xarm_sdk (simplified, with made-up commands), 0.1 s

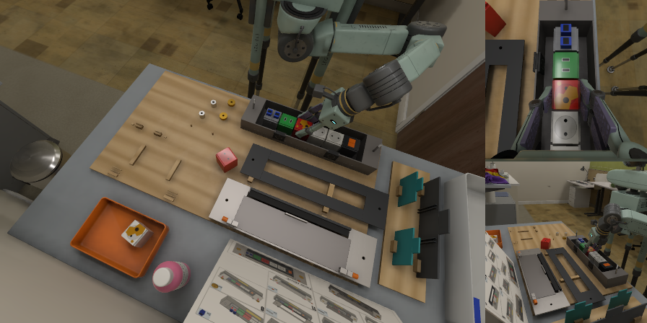R 498 88 62, -6 -45 -89, -99 15 0, 44. Base. Camera 920 -17 624, -42 -7 -90, -24 97 4
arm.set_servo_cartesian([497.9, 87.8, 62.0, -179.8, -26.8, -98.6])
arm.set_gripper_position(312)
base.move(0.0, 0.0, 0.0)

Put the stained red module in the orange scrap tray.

arm.set_servo_cartesian([497.9, 87.8, 77.0, -179.8, -26.8, -98.6])
arm.set_gripper_position(280)
